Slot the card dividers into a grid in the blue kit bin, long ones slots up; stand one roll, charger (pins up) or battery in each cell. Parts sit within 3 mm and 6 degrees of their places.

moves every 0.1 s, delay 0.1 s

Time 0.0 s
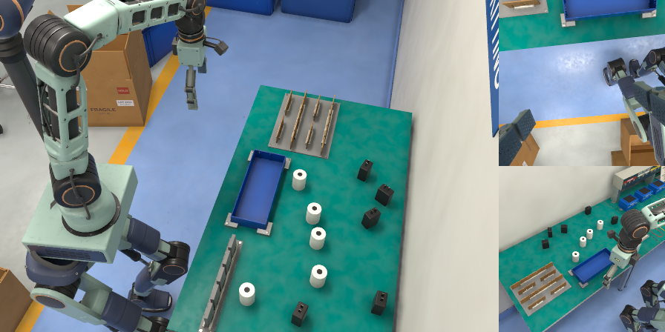C552 R462729498500600500490500401138e410639431

hold
B502502500
B509508500
B518516500
B526524500
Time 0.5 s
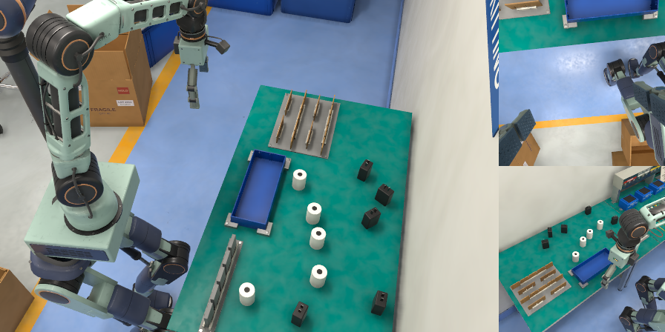C552 R464729500500600500490500401138e411639432

B530528500
B534531500
B535532500
B533530500
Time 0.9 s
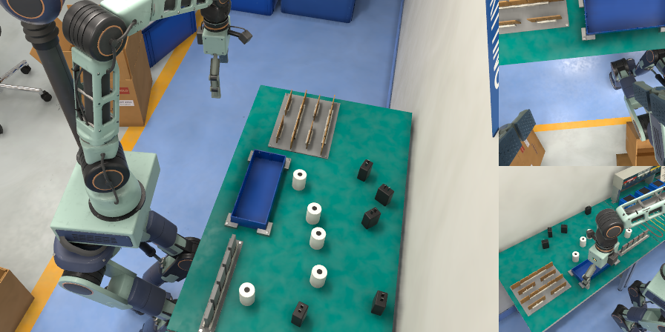C552 R479729511500600500490500401138e425639442

B528526500
B522520500
B514514500
B506506500
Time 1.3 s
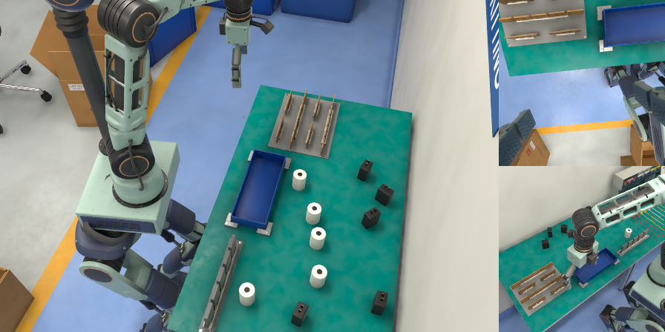C552 R491729520500600499490499401138e439639452

hold
hold
hold
hold
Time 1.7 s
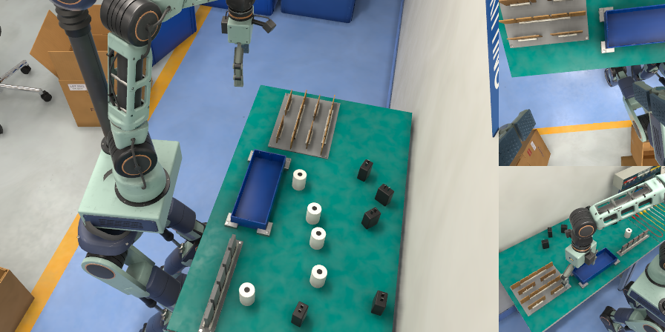C552 R492729521500600500490500401138e440639454

hold
R503503501500503500460
R506507502500507500460
R511512503500511500460
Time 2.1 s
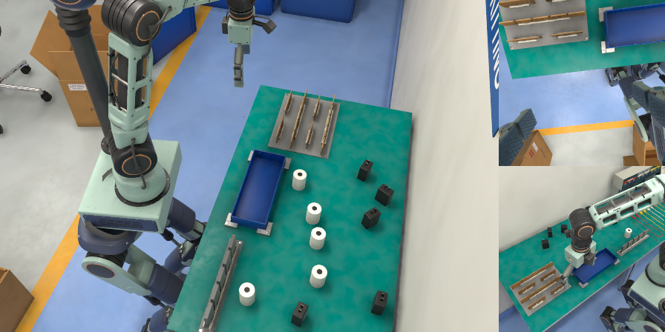C552 R493730521500600500486500401131e441640454

R514515503500515500460
R516516504500517500460
R516517505500518500460
R517518505500519500460
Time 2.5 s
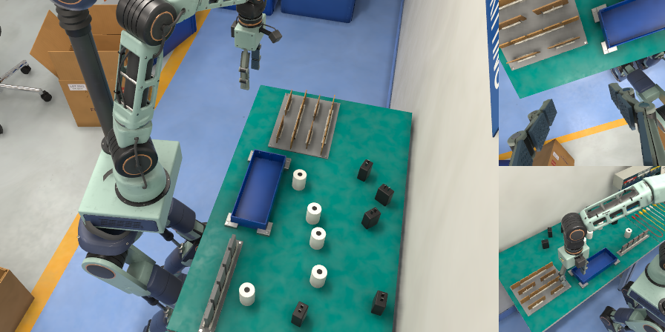C552 R499737523500600499464499407076e447641457

R517518504501519500460
R517517504501518499468
R516517504500518499500
R516518505500518500500
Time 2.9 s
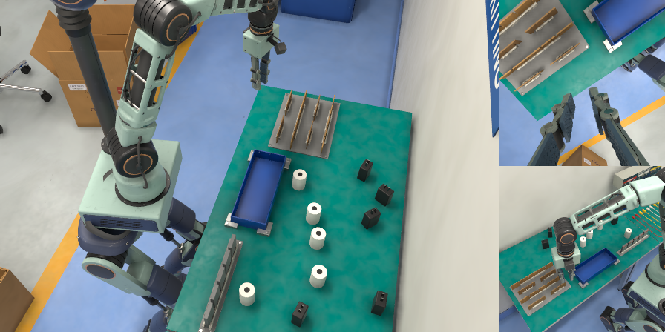C552 R506743524499600500442499418026e454644460

R517518504500518500500
R517517504500518499500
R517518505500518499500
R517518505501518499500
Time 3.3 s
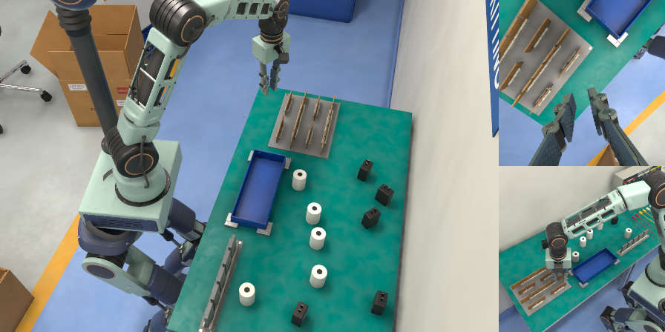C552 R513751527499600499422499437022e461648465

R517517505501518500500
R516517504500518500500
R517518504500518499500
R517518505500518499500
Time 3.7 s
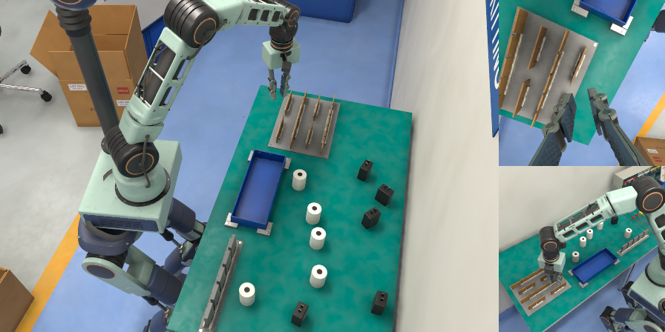C552 R521760529499600499407499464022e467653470

R516517505500519500500
R517518504501519500500
R517518504501518499500
R516517504500518499500
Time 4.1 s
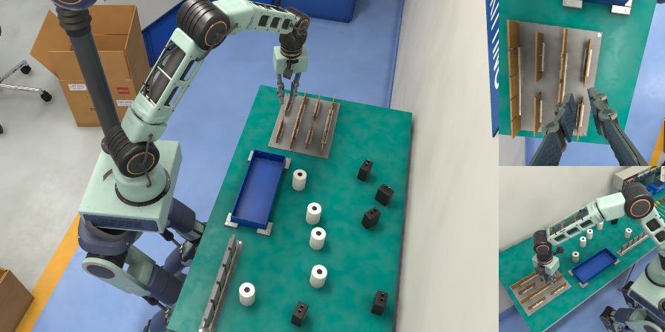C552 R528768531499600500400499492022e473658475

R516517505500518499500
R517518504500518500500
R517517504500516500500
R515516504500511499500
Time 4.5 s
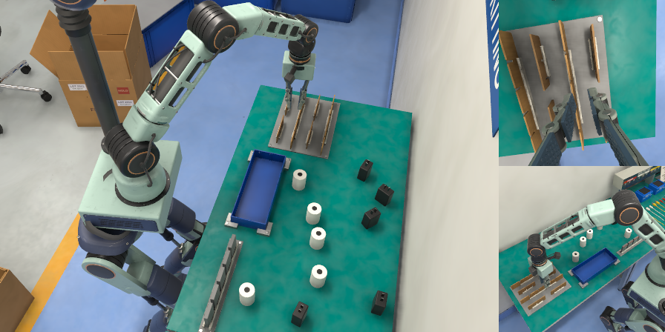C552 R536775533499600500402499518022e478664480

R512513503500506499500
R507507502
hold
hold
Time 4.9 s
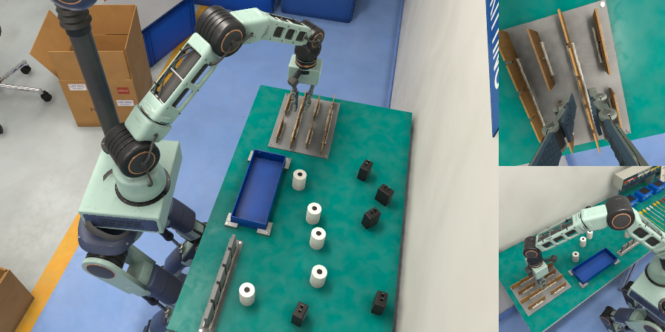C552 R540780534500600499404500526022e481670483

hold
R499509499501501500500
R498518498e505504498
R498521498e507506499
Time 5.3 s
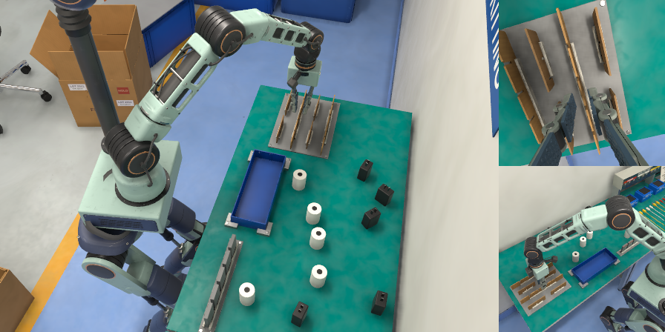C552 R540782534500600500404500527022e481670483

R499518500
R500511500
hold
hold
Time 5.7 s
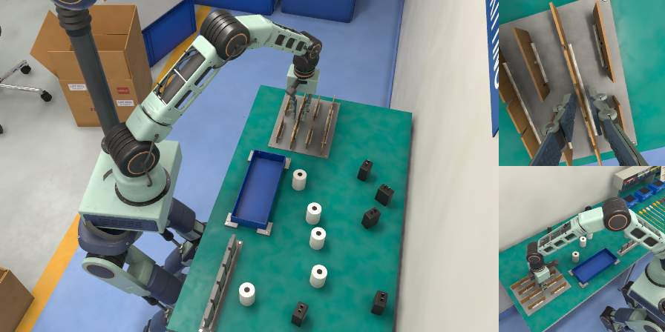C552 R539788534500600500404500527022e484672484

hold
R500500500500500500478
hold
hold
hold
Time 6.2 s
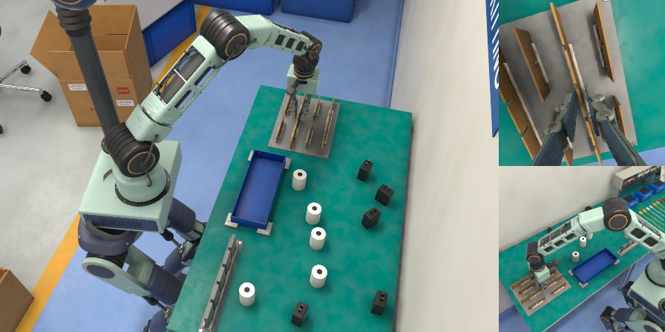C552 R539788533500600500404500527012e484672484

hold
hold
R500498500
R500487500
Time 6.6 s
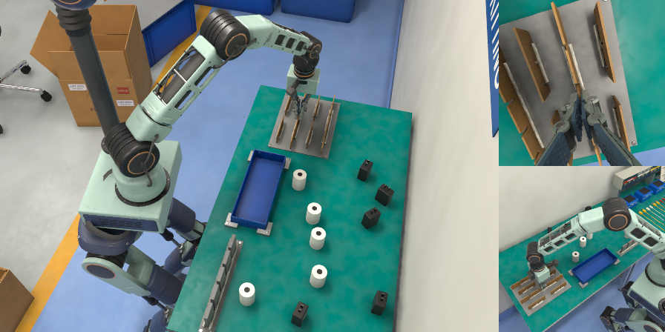C552 R539788533500600500404500527002e484672484

R498477498
R491474488
R484478475
R477486465500500500500
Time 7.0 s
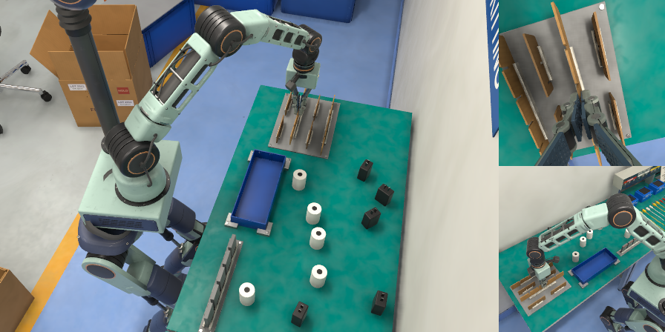C552 R538781531500600500404500527002e480667481

R473494458
R471498456
R471499456
R471500456
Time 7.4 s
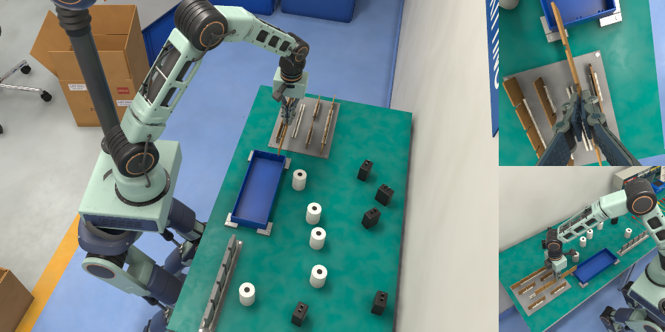C552 R527777514501600501404501527002e471655470

R471500456
R471500455
R472500456499499501500
R472500456
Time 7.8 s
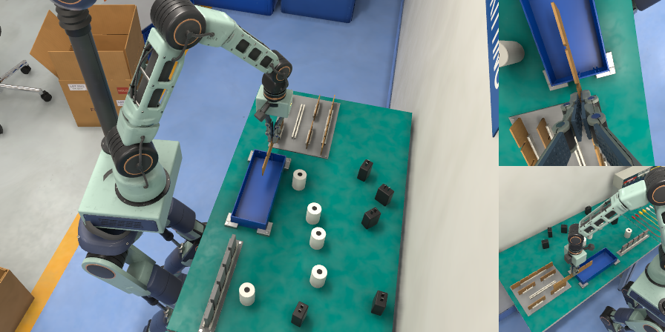C552 R514777495501600501404500527002e460646460

R473499459
R478500468
R486500479
R494500490
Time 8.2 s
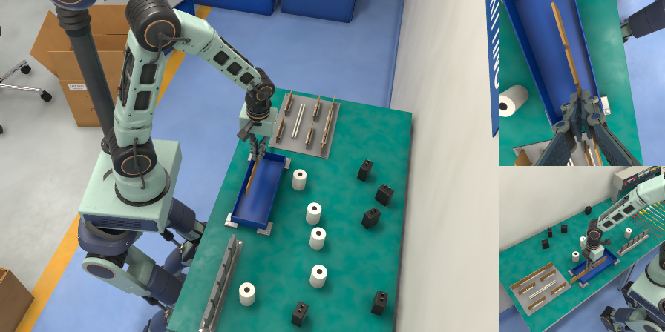C552 R503777478501600501404500526002e450641453

hold
hold
hold
R497501492
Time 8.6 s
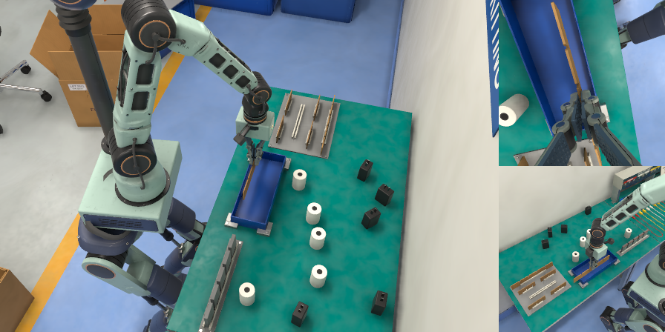C552 R501777475500600500404500526002e449641452

R494501482
R492501474
R491502472
R494506480
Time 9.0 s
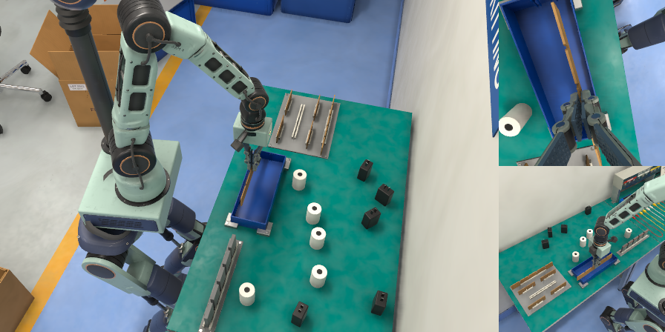C552 R499777469500600501403500526002e446640450

R497508491499500500500
R499506498
hold
hold
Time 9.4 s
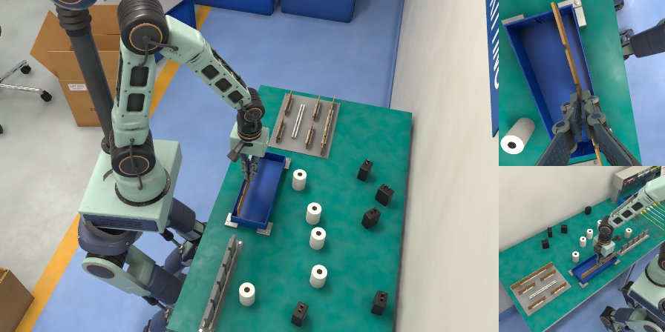C552 R497780463500600500404500526002e446640449

hold
R500503500
R500507500
R501509501
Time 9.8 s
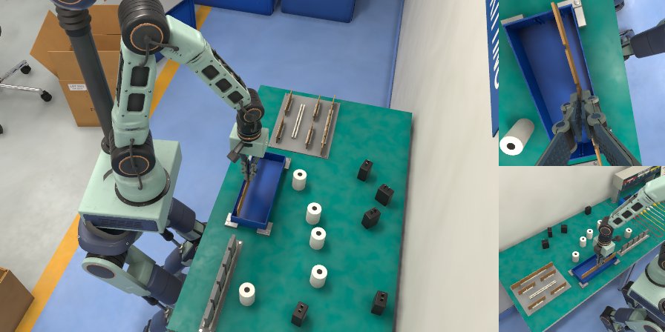C552 R497781463500600500403500526002e447640449

R501510501
R500513500
R500515500
R500514500
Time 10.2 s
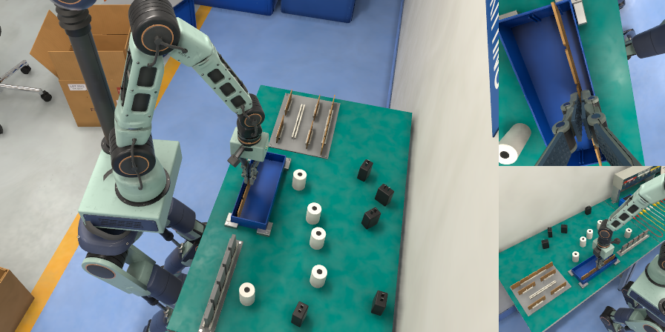C552 R497786464500600500403500526002e451642450

R500510500
R500505500
hold
hold
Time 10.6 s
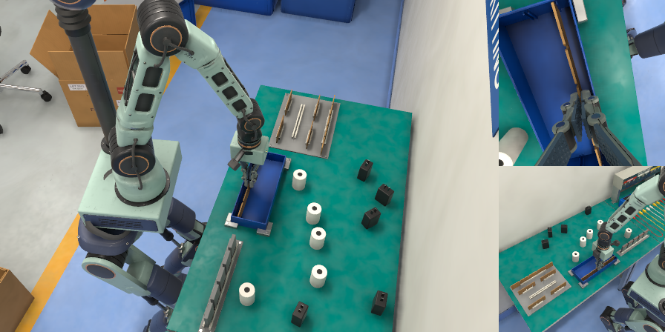C552 R497789464500600500404500526002e455643451

R499503500500501500510
R499503500500501500503
R500492499
R500475499
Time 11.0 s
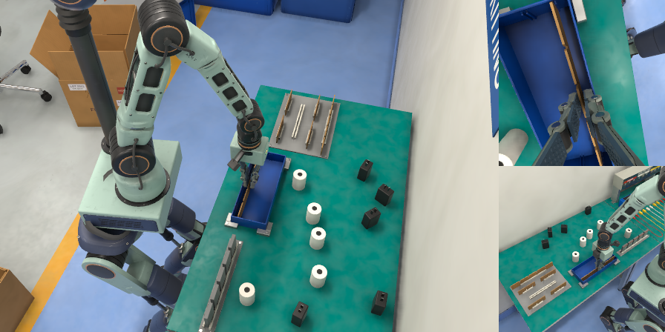C552 R497789464500600500404500527008e456643451

R508469507
R521477520
R532490531
R536497535
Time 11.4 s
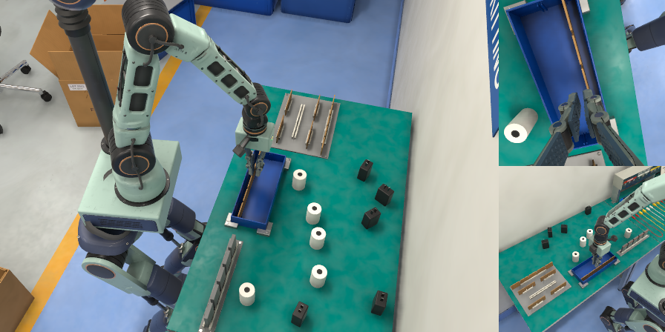C552 R503778469500600500404500527008e449641450

R537500536e531513513
R537501536
R537501535
R537501536
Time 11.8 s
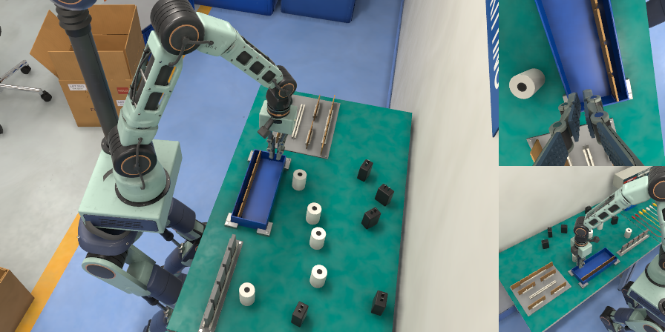C552 R519778484499600500404500527008e462646456

R537501536
R537501536
R537501535
R537501535
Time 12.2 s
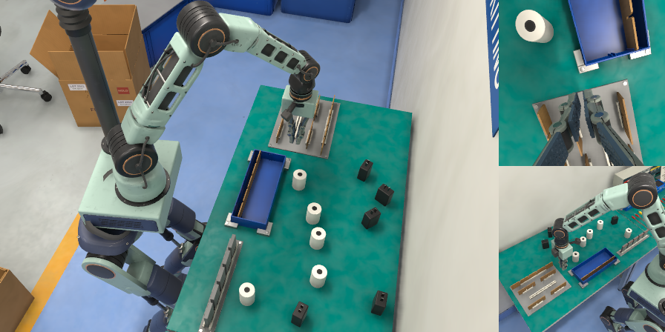C552 R535779500499600499404500527008e473655465

R537501535
R537502535
R537502535
R536501534
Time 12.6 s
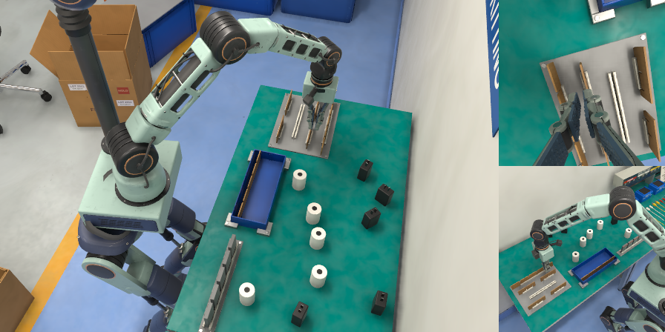C552 R551779515499600499404500527008e484667474

R531500529
R522501521
R513500512
R505500505
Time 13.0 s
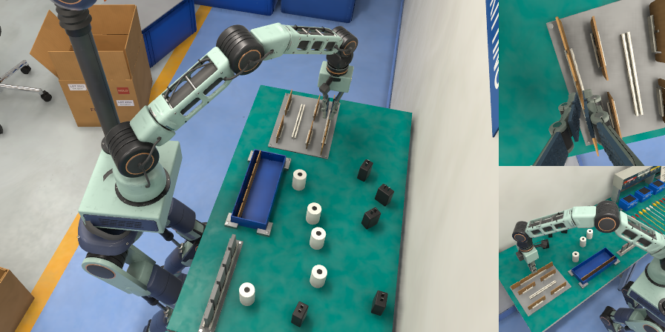C552 R562779526499600499404500527008e492682481

R501500501
hold
hold
R500509500500499500514
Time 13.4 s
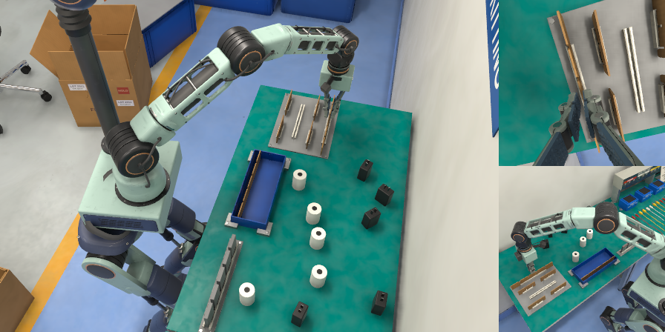C552 R563779527500600500404500527008e493683482

R500518500
R500523500
R500519500
R500511500
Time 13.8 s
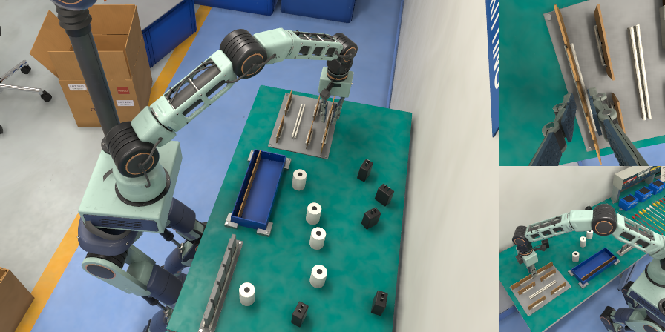C552 R563787527500600500403500526022e494686483

hold
hold
hold
R500500500500500500478
hold
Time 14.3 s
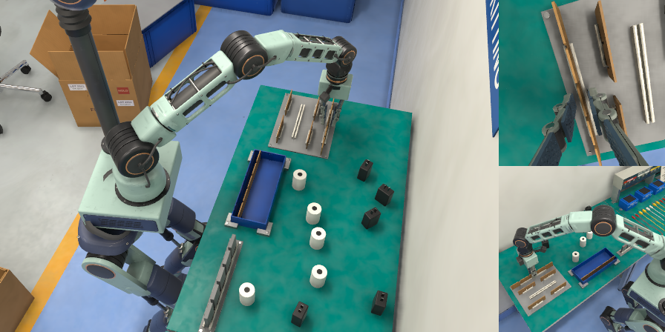C552 R564788527500600500403500526022e495687483

hold
hold
hold
hold
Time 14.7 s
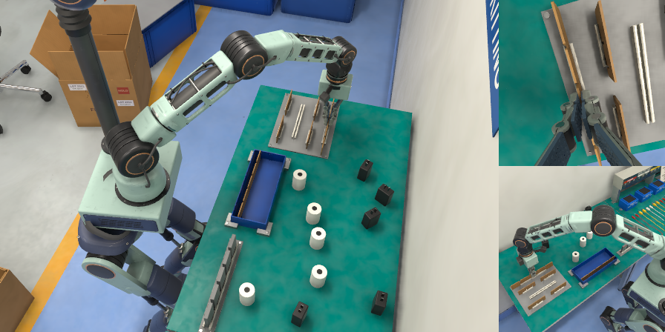C552 R564788527500600500403500526002e495687483

R500498500
R500488500
R499476499e496488493
R493469492
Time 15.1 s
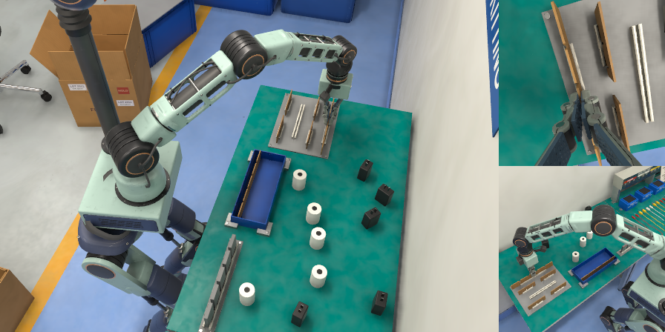C552 R564786527500600500403500526002e494686483

R485470483
R476477473
R469487466
R467495462
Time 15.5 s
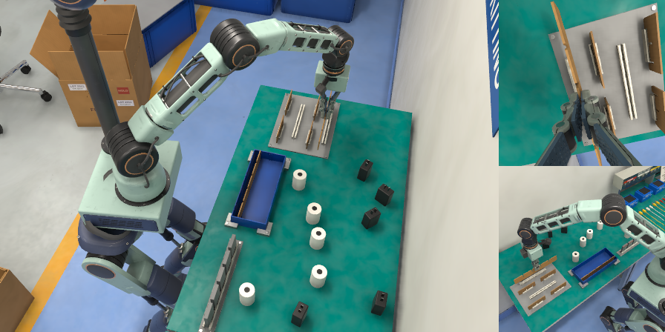C552 R559775522501600500403501526002e488672476

R466498461
R465500461
R465500461
R466500461
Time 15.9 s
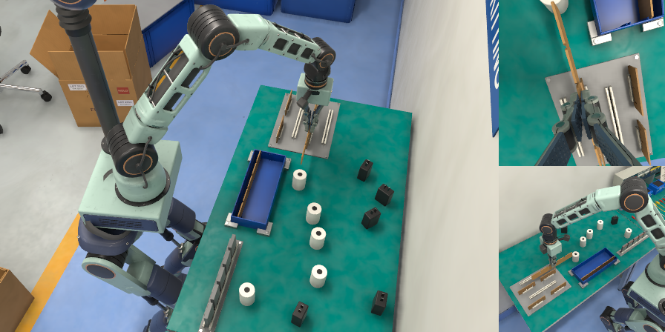C552 R545773506501600500403501526002e477658467

R466500461
R466500461
R466500461
R466501461
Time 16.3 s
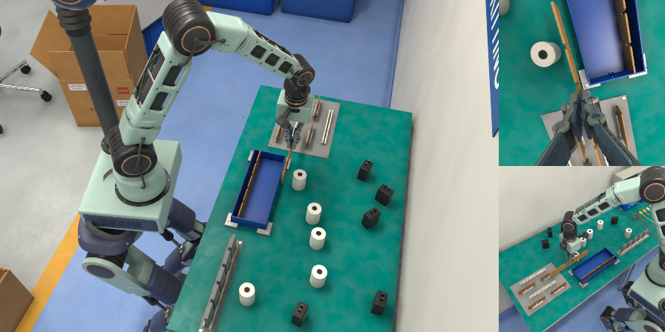C552 R528773486501600501404501526002e465648458

R466504462
R466507463
R469510465
R477509473
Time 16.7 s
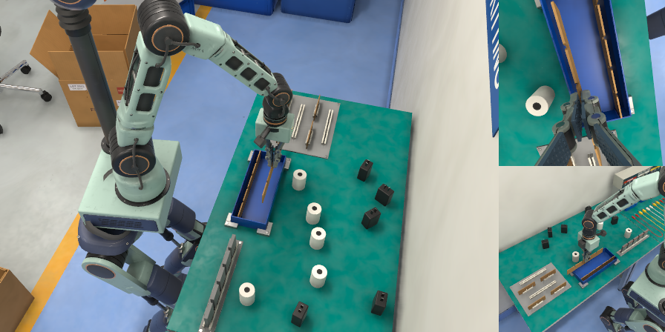C552 R513775470501600501404500526002e454643451

R485507482
R493503492
R498501498
hold
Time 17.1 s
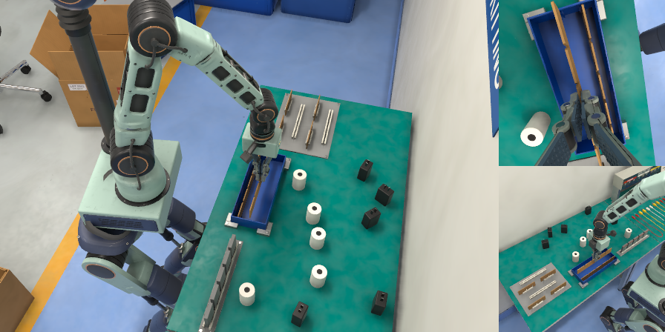C552 R506778461500600500403500526002e451641448

hold
R500503500
R500505500
R500507500
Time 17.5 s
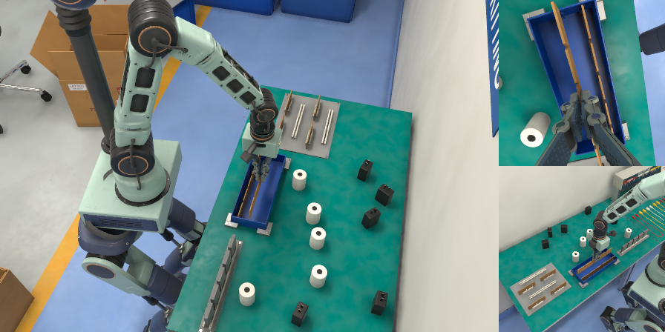C552 R506779461500600500404500526002e451641449

R500508500
R500509500
R500511500
R500513500
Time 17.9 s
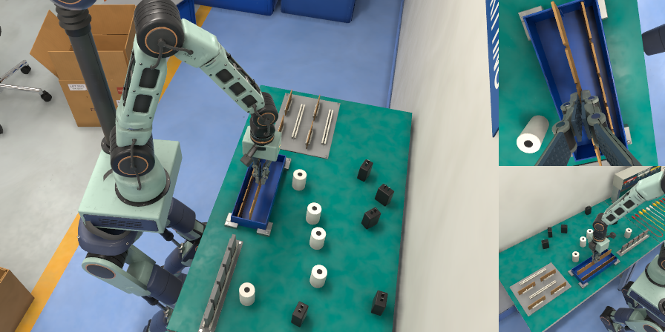C552 R506781461500600500404500526002e454642449

R500514500
R500513500
R500509500500500499500
R500505500
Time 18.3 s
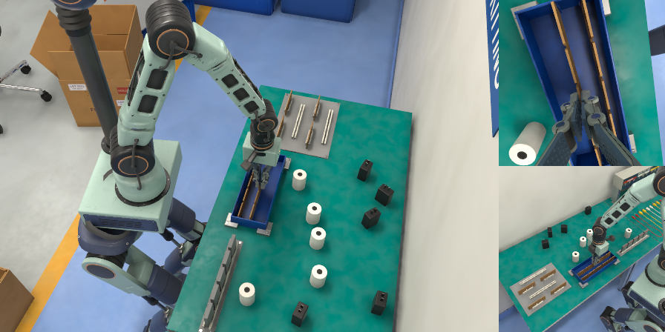C552 R506788461500600500404500526002e459644450

hold
hold
R500502500500500500516
hold
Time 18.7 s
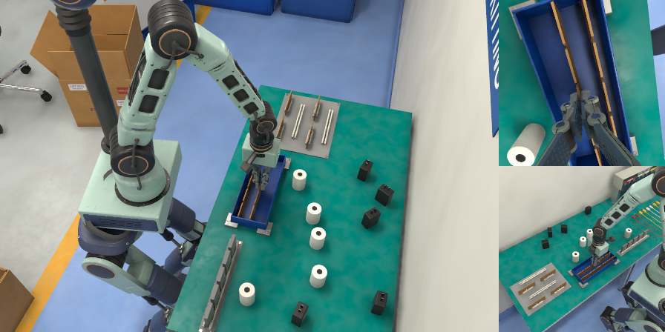C552 R506789461501600500404501526002e460645451

hold
hold
hold
hold
R500490500
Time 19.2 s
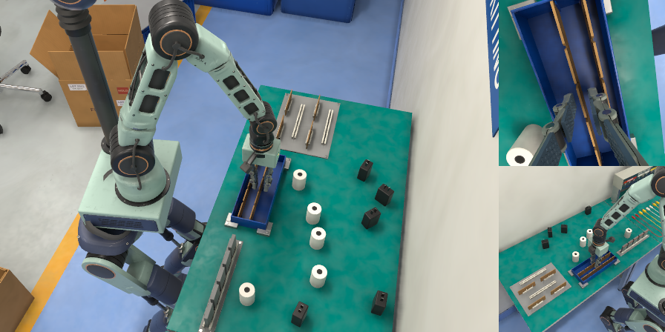C552 R506789461501600500404501526022e460645451

R500474500
R503469511
R509479531
R514491548e509505511
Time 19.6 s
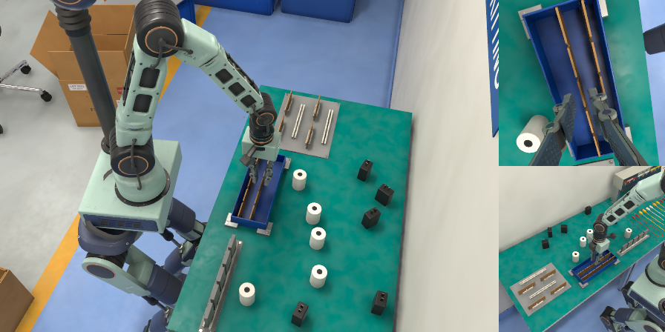C552 R506781463501600500404501526022e453642450

R516498554
R516500556
R516502556
R515502555
